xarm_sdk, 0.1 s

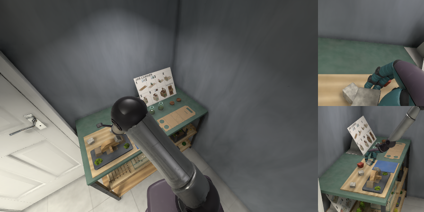R 546 390 133, 11 38 -92, 99 -5 10, 35, tips 15 20 124, 24 70 126, 6 70 125, -10 41 58, -21 39 53. Camera 23 144 839, 70 -11 -71, -15 -99 0
arm.set_servo_cartesian([546.2, 390.0, 133.4, 174.0, -22.6, 89.6])
arm.set_gripper_position(311)
arm.move_thumb(15.3, 20.1, 124.3)
arm.move_index(23.8, 70.1, 125.5)
arm.move_middle(6.0, 70.3, 125.0)
arm.move_ring(-9.6, 40.9, 57.5)
arm.move_little(-21.1, 39.3, 52.6)

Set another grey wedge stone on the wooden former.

arm.set_servo_cartesian([518.9, 417.9, 143.4, 174.1, -13.8, 96.1])
arm.set_gripper_position(182)
arm.move_thumb(16.8, 36.2, 121.2)
arm.move_index(22.9, 62.4, 123.6)
arm.move_middle(5.6, 62.7, 122.4)
arm.move_ring(-10.1, 41.3, 57.0)
arm.move_little(-20.9, 39.8, 52.2)
